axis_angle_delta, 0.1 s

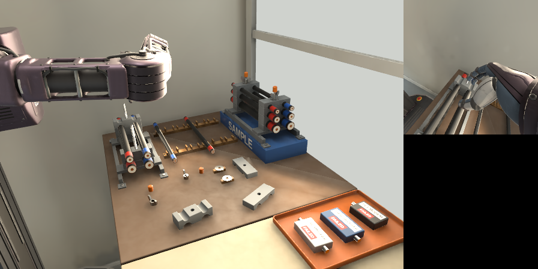R 364 112 216, -39 -2 -92, -3 100 0, 45, tips 13 10 105, 20 68 105, 5 68 106, -8 34 56, -18 33 50. Base. Camera 284 -857 529, 28 85 -44, 94 -34 -7

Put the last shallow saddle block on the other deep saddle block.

position: 1.1 -6.0 -1.4; rotation: -0.06 -0.57 0.82 1.8; gripper: 4.6; thumb: 0.0 0.1 0.0; index: 0.0 0.0 0.0; middle: 0.0 0.0 0.0; ring: 0.0 0.0 -0.1; little: 0.0 0.0 0.0
base: 0.0 0.0 0.0
